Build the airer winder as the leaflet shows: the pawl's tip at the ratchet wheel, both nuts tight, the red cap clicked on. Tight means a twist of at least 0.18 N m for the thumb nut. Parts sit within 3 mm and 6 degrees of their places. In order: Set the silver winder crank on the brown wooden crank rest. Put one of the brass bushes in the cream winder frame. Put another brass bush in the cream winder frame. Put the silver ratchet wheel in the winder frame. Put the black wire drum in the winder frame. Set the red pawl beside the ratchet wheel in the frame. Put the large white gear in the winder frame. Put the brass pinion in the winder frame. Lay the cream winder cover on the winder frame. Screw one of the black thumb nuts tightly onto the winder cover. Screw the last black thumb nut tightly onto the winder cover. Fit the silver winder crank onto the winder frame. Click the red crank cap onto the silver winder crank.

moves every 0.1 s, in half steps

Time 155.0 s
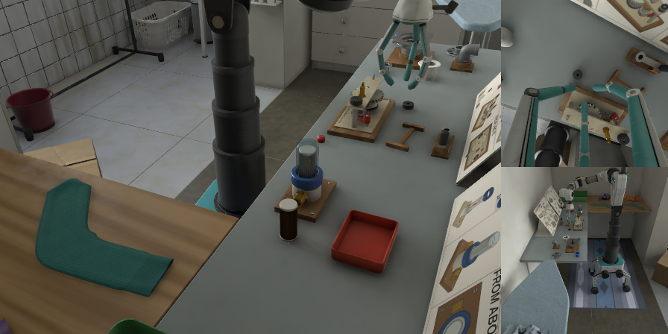C534 R584618509499600500452500412039t500474700i523513700m477513699e526539442

R533532530501426498500
R525540522500444500500
R515540515500464500500
R507536509498480499500
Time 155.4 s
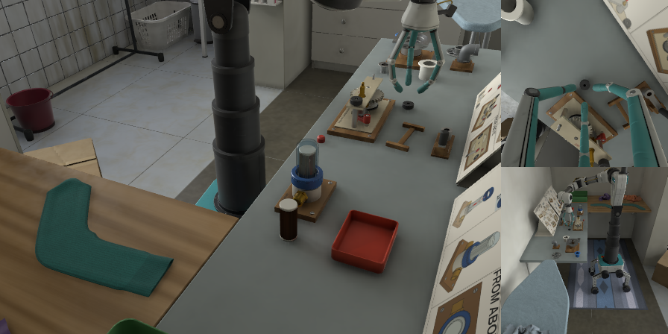C534 R589624512499600500486500401039t500474700i523513700m477513699e531541447

R502522505
hold
hold
hold
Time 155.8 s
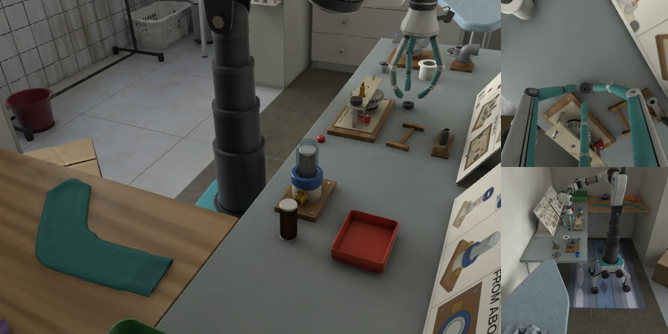C534 R589627513500600499490499401039t500474700i523513700m477513699e531542447

hold
R499510502501492498500
R500520500503484499500
R500532500503484499500
R499534502502488501500
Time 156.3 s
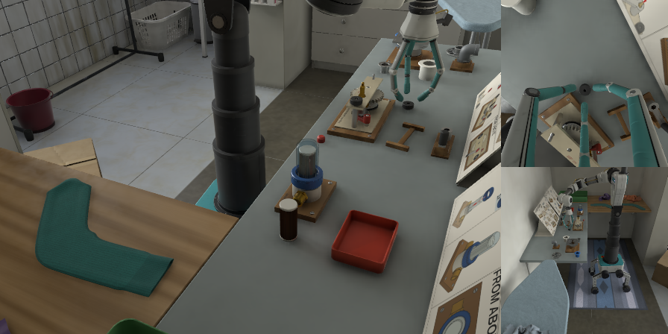C534 R590629513500600501496501400039t500474700i523513700m477513699e530543447

R497532501500494500500
R498526504
hold
R499506502
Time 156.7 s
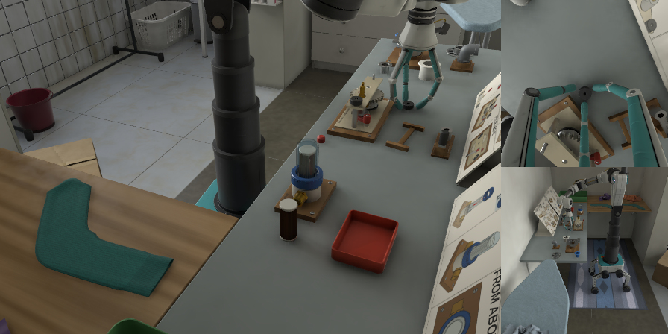C534 R589634513500600501498501400039t500474700i523513700m477513699e530545448

R499500502
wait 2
Rt500503500i497498500m502499500
Rt500505500i495497500m504498500
Rt500505500
